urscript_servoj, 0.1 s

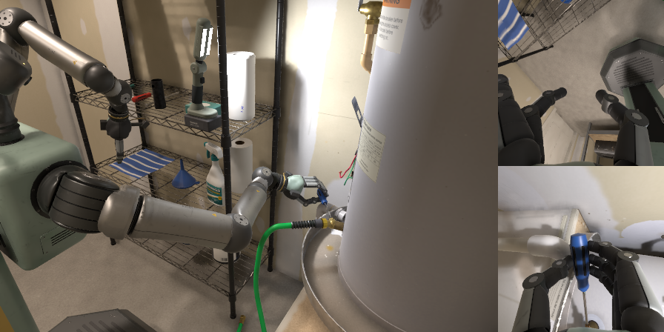R joints 53 37 -64 68 27 -74 64, 782 -481 685, 57 -73 -37, 26 -26 93, 18, tips 0 -19 144, 23 16 146, 0 17 146, -23 17 146. L joints 149 10 -116 122 -71 46 -117, 382 107 866, 1 32 -95, -55 -79 -27, 45, tips 0 33 145, 23 -103 129, 0 -30 146, -23 -101 131. Torso joints 459. Camera -194 -815 1355, 73 49 -48, 55 -83 0
servoj([0.9284, 0.6478, -1.1120, 1.1850, 0.4704, -1.2960, 1.1088]) # right
rq_move(218) # right
set_thumb([0.000, -0.019, 0.144]) # right
set_index([0.023, 0.016, 0.146]) # right
set_middle([0.000, 0.017, 0.146]) # right
set_ring([-0.023, 0.017, 0.146]) # right
servoj([2.6034, 0.1805, -2.0324, 2.1220, -1.2317, 0.8094, -2.0333]) # left
rq_move(164) # left
set_thumb([0.000, 0.033, 0.145]) # left
set_index([0.023, -0.103, 0.129]) # left
set_middle([0.000, -0.030, 0.146]) # left
set_ring([-0.023, -0.101, 0.131]) # left
set_torso([0.459])

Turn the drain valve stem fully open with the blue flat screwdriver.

servoj([1.0047, 0.6579, -1.3958, 1.1427, 0.6600, -1.2767, 1.1400]) # right
rq_move(249) # right
set_thumb([0.000, 0.010, 0.129]) # right
set_index([0.023, 0.001, 0.140]) # right
set_middle([0.000, 0.001, 0.140]) # right
set_ring([-0.023, 0.001, 0.140]) # right
rq_move(163) # left
set_index([0.023, -0.102, 0.130]) # left
set_ring([-0.023, -0.104, 0.128]) # left
